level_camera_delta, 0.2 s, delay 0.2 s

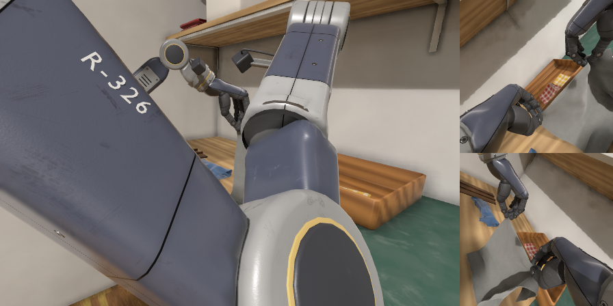R 132 105 501, 6 97 24, 22 -25 94, 0, tips 17 42 121, 21 57 124, 4 58 124, -13 55 122, -28 56 109. L 28 105 647, 24 97 8, -92 25 -31, 0, tips 16 -41 122, 21 -54 124, 4 -54 124, -13 -51 122, -27 -53 109. Base. Camera 1070, 0 27 96, 100 -1 0

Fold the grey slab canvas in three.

R473470482502484500501t500503499i500497499m500499500r500500500 L473471480500500498500t501495498i500505498m500501500r500500500l500500500 B500500500
